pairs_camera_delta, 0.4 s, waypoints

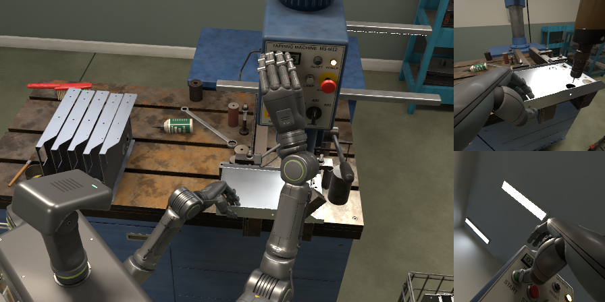R 107 -194 1267, -6 -81 58, -32 -53 -78, 70, tips 17 12 148, 25 99 149, 5 100 149, -15 100 145, -33 103 130. L 24 187 1690, 54 59 60, -11 76 -65, 23, tips 18 -35 148, 25 -76 149, 5 -75 149, -15 -77 145, -33 -78 130. Camera 1400, 1 -75 -66

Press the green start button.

R: position x=+7 y=+39 z=-38 rotation rx=-4.4 ry=+0.1 rz=-2.5 grip=+3 thumb thumb_x=-1 thumb_y=-2 thumb_z=+0 index index_x=+0 index_y=+0 index_z=+0 ring ring_x=+0 ring_y=-1 ring_z=+0 | L: position x=+0 y=+0 z=+2 rotation rx=-0.1 ry=+0.0 rz=+0.0 grip=-17 thumb thumb_x=+0 thumb_y=-8 thumb_z=+0 index index_x=+0 index_y=+10 index_z=+0 middle middle_x=-1 middle_y=+9 middle_z=+0 ring ring_x=+0 ring_y=+11 ring_z=+0 little little_x=+0 little_y=+11 little_z=+0
